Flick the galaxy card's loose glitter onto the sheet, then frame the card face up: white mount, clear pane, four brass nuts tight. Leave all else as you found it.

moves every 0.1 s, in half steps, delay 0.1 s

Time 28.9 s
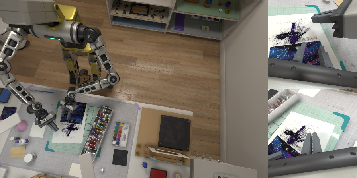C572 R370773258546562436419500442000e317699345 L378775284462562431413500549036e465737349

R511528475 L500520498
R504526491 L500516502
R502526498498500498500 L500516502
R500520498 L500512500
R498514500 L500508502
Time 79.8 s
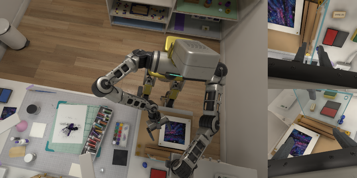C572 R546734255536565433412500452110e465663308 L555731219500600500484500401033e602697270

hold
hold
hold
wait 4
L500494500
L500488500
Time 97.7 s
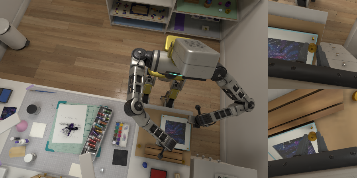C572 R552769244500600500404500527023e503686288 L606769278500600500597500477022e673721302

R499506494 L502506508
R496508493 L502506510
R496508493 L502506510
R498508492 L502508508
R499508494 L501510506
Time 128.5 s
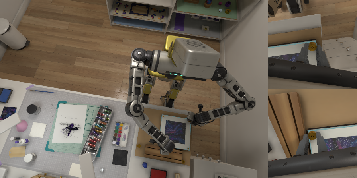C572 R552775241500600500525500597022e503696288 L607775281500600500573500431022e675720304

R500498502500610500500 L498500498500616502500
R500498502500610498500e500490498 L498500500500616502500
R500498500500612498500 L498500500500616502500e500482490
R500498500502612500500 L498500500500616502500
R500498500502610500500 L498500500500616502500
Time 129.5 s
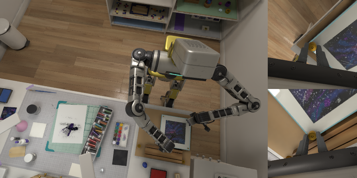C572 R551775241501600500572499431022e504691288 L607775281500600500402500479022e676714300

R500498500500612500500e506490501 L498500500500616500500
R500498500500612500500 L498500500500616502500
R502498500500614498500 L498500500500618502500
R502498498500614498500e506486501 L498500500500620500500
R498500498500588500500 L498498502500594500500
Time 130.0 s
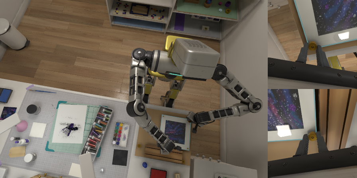C572 R552775241501600500477500403023e506689288 L607775281500600500435500576022e676711299

R500500498498546500500 L498498502502548500500
hold
hold
hold
hold
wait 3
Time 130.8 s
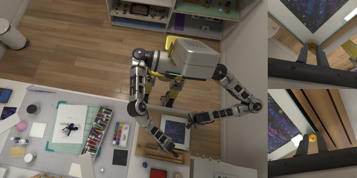C572 R552775241501600499450500413023e507688288 L607775281501600500461500592022e676711299

R498502500500500500510 L496500503500500502510
hold
R500500500
hold
R500494500 L502494500
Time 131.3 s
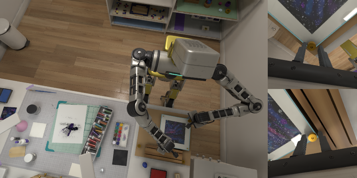C572 R551775241501600499450500413033e506688288 L606775282500600501461500592032e676711299

R500486500 L502484500
R494476499500496500503 L497472486500494500503
R484466499500490500500 L491466463500482500500
R471470498500474500500 L484472442500460500500
R464486495500450500500 L482488432500436500500
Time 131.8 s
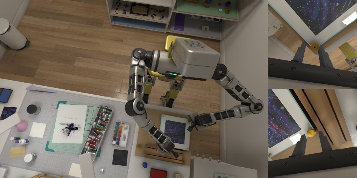C572 R547768240501600499464499407036e502684288 L604768272500600501442499582035e674709296

R460498494500436502500e472500503 L484498428500422498500
R458504496500432502500e472502503 L483502426500418498500
R458502496500430500500e468504504 L481502426498416500500
R460502496502430500500e471506506 L481502426498416500500
R460502496500430500500 L483502426500418500500e459506469
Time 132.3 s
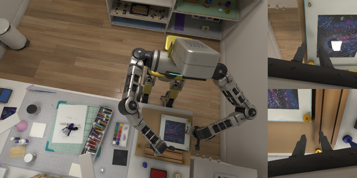C572 R537769239501600500521499402036e494685290 L600769254500600501403500525035e664713288

R458502496500430500500 L483502424500418500500e457504470
R456502496500430500500 L481502422498416498500e453506471
R456504494500430502500 L480502420498416498500e447506470
R456504494500430500500 L480502418498418500500
R456502494500430500500 L480502418498418500500
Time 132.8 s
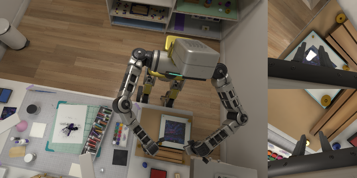C572 R525770238501600500577499436036e486687292 L595769233500600501414500449035e650714279

R455502497500430500500 L482502418498416500500
R456502494500432500500 L482502418498416500500
R460504496500440500500e481502508 L484502428500426500500
R469502496500452502500 L485502444500444500500
R481500498500468502500 L491502465498466498500
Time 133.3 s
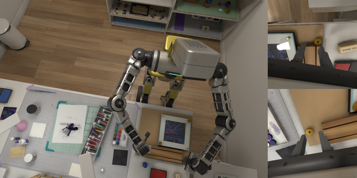C572 R514770237500600500600500491036e479689294 L590770213499600501470501405035e631713273

L497500484498486498500
R498500500500498500500
hold
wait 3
L500502498
hold
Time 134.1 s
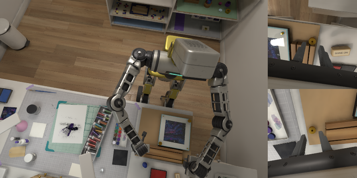C572 R513770237500600500600500494036e479689294 L590770211500600500473500404035e628712272

L500502500
hold
hold
R500526500 L502526502
R500552500 L505552503
R500554502 L502554502
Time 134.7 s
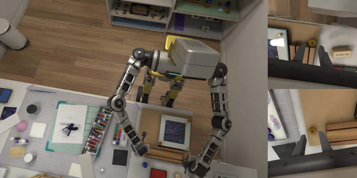C572 R513776237500600500600500494036e480692294 L590776212500600500473500404035e628715273

R500538500 L500536500
R500518500 L500518500
R500506500500500500464 L500506500500498500464
L500500500
L500500500500500500500
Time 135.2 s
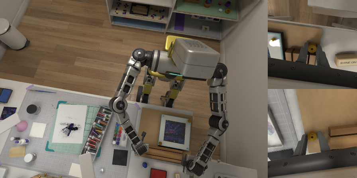C572 R513781237500600500600500494023e481696294 L590781212500600501474500403022e626717273

hold
R500498500 L500498500
R500486500 L500488500
R502470502 L500476500
R508452511500498500500 L500460502
R518444521500490500500e485456507 L501450504500496500500e512492498
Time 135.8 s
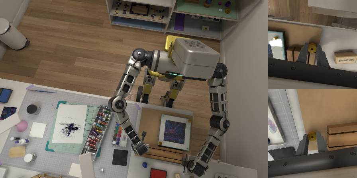C572 R514775238500600500600500495023e479692294 L590776212500600500474500403022e628715273

R529460535500462500500e487462507 L504458509500478500500e524484499
R540486549502432500500e489482506 L509476515500458500500
R545498554502418500500e495490503 L509490516500444500500
R545498554500416500500e496488503 L508496519500438502500
R545500554500418500500e502492500 L510500520500436500500
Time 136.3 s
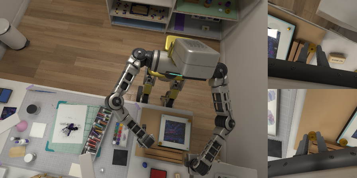C572 R525770250500600500586500551023e477686296 L592770216500600500513500401022e635714274

R546500556502418500500e502496500 L510500520502434500500
R547500554502416500500e509494496 L510500518502434500500
R547500554500416500500 L510500518500434500500
R548500556500416500500 L510498518500434500500
R548498558500416500500 L508500519500434500500
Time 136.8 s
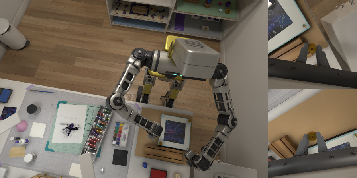C572 R538770265500600500524500597023e479685294 L595770221500600500568500427022e640718277

R550498557500418500500e521494492 L508500519500434500500
R551500559502418500500e530494488 L510500520502434500500
R551500559502416500500e534498487 L510498520500434500500
R551500559500416500500e536496489 L510500520500434500500
R549500560500416500500 L510500520500434500500
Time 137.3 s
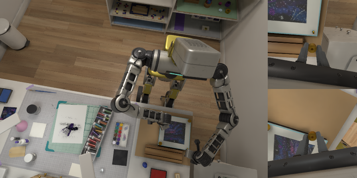C572 R551770281499600500447500585023e487683291 L597769226500600499598500481022e645721280

R548498556502420500500 L510498518500436500500
R540498547502436500500 L507498515500448500500e512502510
R527500535500454500500 L504500511500462500500
R514500518500474498500 L503500505500480500500
R505500505
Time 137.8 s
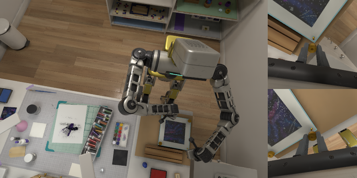C572 R560769292499600500412499547023e495684289 L599769230500600499598500522022e648723282

L500500500
hold
hold
R497502496 L499502504
R497506495 L497506507
R496508493 L498508509
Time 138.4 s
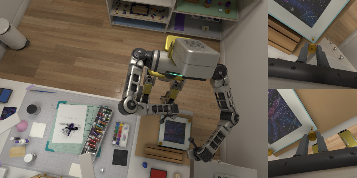C572 R560770291500600500412500547023e495684290 L599770231500600500597500522022e648724283

R496508493 L498506509
R495508495 L498506509
R495508497 L500508508
R497508496 L500508508
R499510496 L498508509
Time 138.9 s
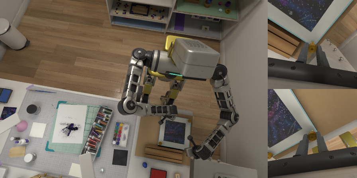C572 R559772290500600500412500547023e494686290 L598772233500600499598500522022e649725284

R497510496 L497508507
R498508498 L499510504
R500508498 L500510502
R500510500 L500512500
R500510500 L500512500
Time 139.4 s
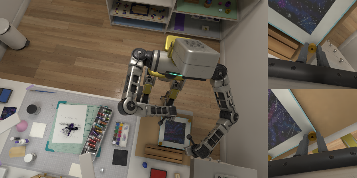C572 R559775289500600500412500547023e494687289 L598775234500600500598500522022e649726285

R500510500 L500510500
L500506500
R500500500 L500500500
hold
hold
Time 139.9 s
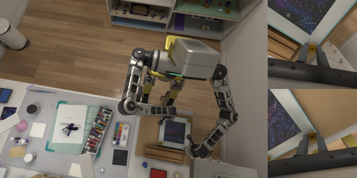C572 R559775289500600500412500547023e494688289 L598775234500600499598500522022e649727285

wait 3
R502500500500548500500 L500500500500548500500
R502502500500596502500 L500500500500598500500
R502502500500616500500e500510500 L500500500500616500500
R502502500500618500500 L500500498502618500500
R502502498500616500500 L500500498502620500500
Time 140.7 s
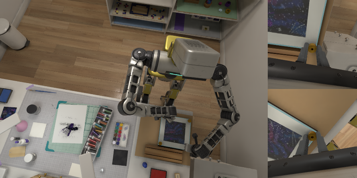C572 R559775289500600500461500592023e494690289 L599775234500600500590500456022e650723284

R502502498500616500500e498508498 L500500498500620500500
R502502498500618500500 L500500498500618500500
R502502498500618500500 L498500498500618500500
R502502498500618500500 L498500498500618500500e505480495
R502502498500616500500 L498500498500620500500
